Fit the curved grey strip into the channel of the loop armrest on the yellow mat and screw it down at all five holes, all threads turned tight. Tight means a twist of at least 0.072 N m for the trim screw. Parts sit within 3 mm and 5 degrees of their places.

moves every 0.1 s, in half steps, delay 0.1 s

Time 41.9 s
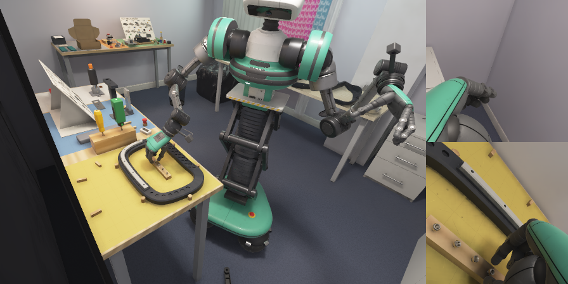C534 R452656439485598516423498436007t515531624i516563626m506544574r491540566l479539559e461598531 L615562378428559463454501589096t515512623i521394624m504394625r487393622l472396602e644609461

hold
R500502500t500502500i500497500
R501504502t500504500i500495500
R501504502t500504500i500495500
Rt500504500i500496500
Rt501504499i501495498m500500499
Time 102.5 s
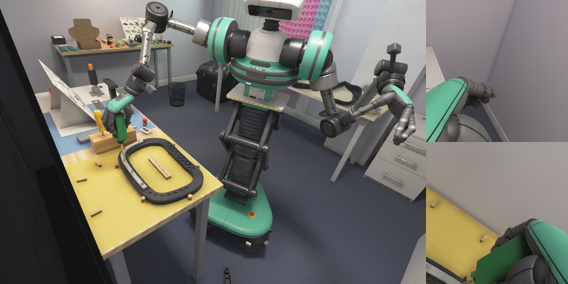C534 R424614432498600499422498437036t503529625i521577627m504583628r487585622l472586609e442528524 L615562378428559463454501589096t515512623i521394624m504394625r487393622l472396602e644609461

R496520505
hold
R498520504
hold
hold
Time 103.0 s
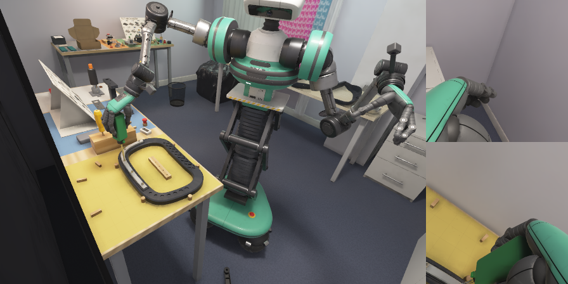C534 R424614432498600499422498438036t503529625i521577627m504583628r487585622l472586609e442528524 L615562378428559463454501589096t515512623i521394624m504394625r487393622l472396602e644609461

hold
hold
R498520504
hold
hold
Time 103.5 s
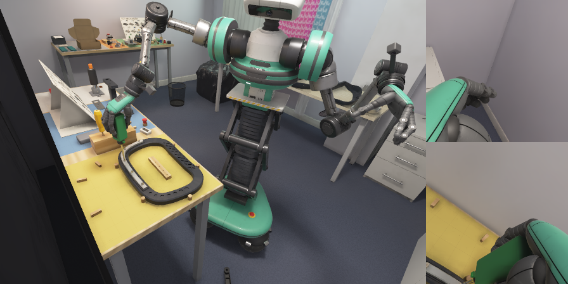C534 R424614432498600499422498438036t503529625i521577627m504583628r487585622l472586609e442528524 L615562378428559463454501589096t515512623i521394624m504394625r487393622l472396602e644609461

hold
hold
R499520506
hold
hold
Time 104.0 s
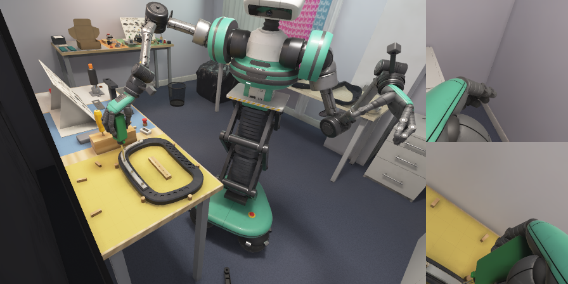C534 R424615432498600499422498437036t503529625i521577627m504583628r487585622l472586609e442528524 L615562378428559463454501589096t515512623i521394624m504394625r487393622l472396602e644609461

hold
hold
hold
R496516505t513522496i500495499
Rt516522497i500497500m497491499
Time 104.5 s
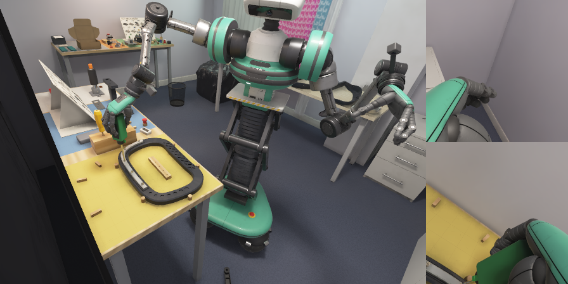C534 R424615432497600499423497436034t493529623i521573626m506583627r487585622l472586609e442528524 L615562378428559463454501589096t515512623i521394624m504394625r487393622l472396602e644609461

Rt518520498i500499500m497492499
Rt519520498
Rt520519498
R496510505
R498500504
R498494504
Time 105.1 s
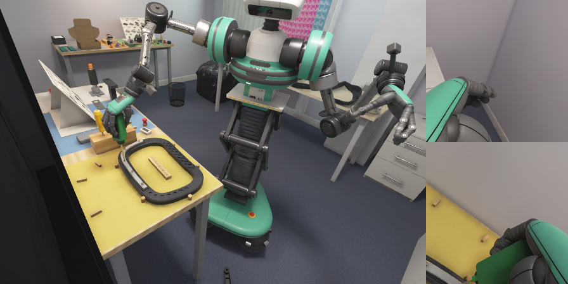C534 R424615432497600500423498436034t494529623i522574627m507583627r487584622l472586609e442528524 L615562378428559463454501589096t515512623i521394624m504394625r487393622l472396602e644609461

hold
hold
hold
R499490503500490500500
R500486504500476500500
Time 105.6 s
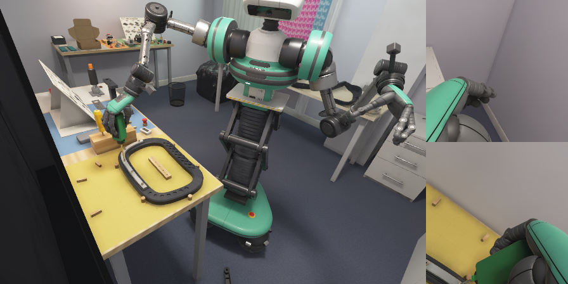C534 R423615432498600500424498435035t495529623i522574627m507583627r487584622l472586609e442528525 L615562378428559463454501589096t515512623i521394624m504394625r487393622l472396602e644609461

R500486504500468500500t516520497
R500488504500466500500
R500490504500464500500
R500492504500464500500
R499492503500464500500
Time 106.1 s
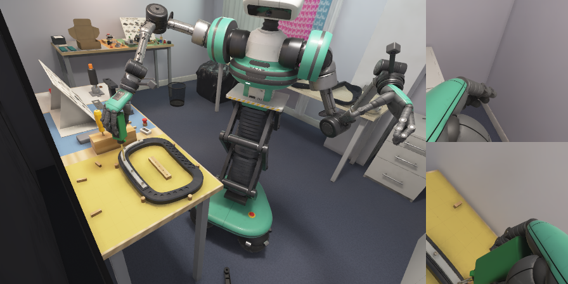C534 R423614434499600500447499415037t506529625i522578627m505584627r487584622l472586609e441530532 L615562378428559463454501589096t515512623i521394624m504394625r487393622l472396602e644609461

R499492503500466500500t504522495
R499486503501472502500t501523494
R500482504501482502500t499523493i500492499
R501484502498490501500t499524493
Rt500524493
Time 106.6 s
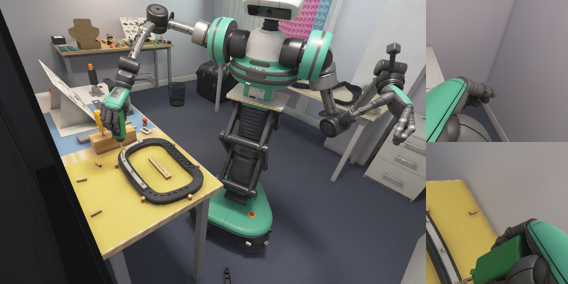C534 R423611434499600500468500405037t506529625i522579627m504584627r487585622l472586609e441530535 L615562378428559463454501589096t515512623i521394624m504394625r487393622l472396602e644609461

R501498502500500500500t501524493
hold
hold
R506496491500506500500
R515494479500514500500
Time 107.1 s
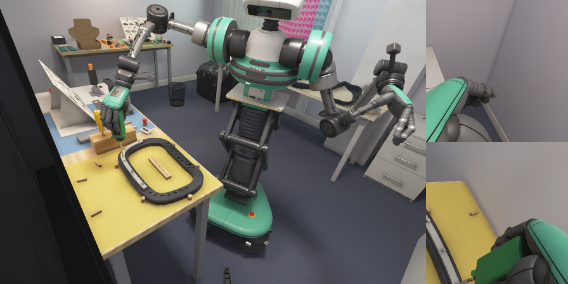C534 R423611434499600500469499405037t503530625i522579627m504584627r487585622l472586609e441531536 L615562378428559463454501589096t515512623i521394624m504394625r487393622l472396602e644609461

R524492466500522500500
R533492459500528500500
R537492454500532500500
R540492450500534500500
R536492452500532500500
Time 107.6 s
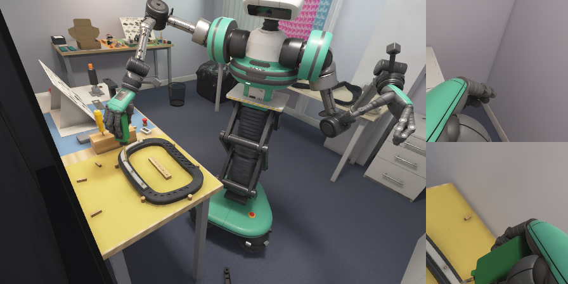C534 R430610425499600500449500414037t503530625i522579627m504584627r487585622l472586609e443525525 L615562378428559463454501589096t515512623i521394624m504394625r487393622l472396602e644609461

R532492457500530500500
R522498468500522500500
R517504478500516500500
R508504490
hold
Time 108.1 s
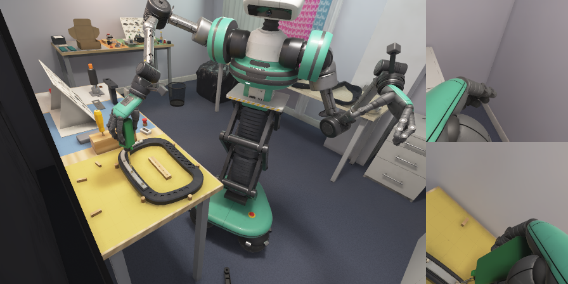C534 R436610416500600501432500427037t503530625i522579627m504584627r487585622l472586609e447522511 L615562378428559463454501589096t515512623i521394624m504394625r487393622l472396602e644609461

hold
hold
hold
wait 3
R502504499
R503510498
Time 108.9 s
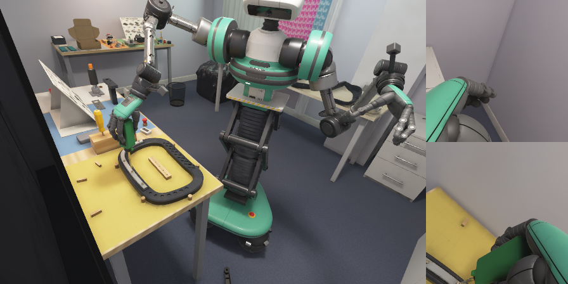C534 R437610416500600501432500427037t503530625i522579627m504584627r487585622l472586609e447522510 L615562378428559463454501589096t515512623i521394624m504394625r487393622l472396602e644609461

R503512498
R500510500
R501506502
R501506502
R501508502
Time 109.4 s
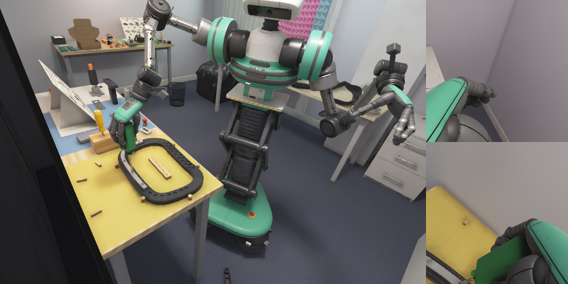C534 R437613416500600501432500427037t503530625i522579627m504584627r487585622l472586609e447523508 L615562378428559463454501589096t515512623i521394624m504394625r487393622l472396602e644609461

R500512500
R500516500
R499520503
R498520504
R498520504
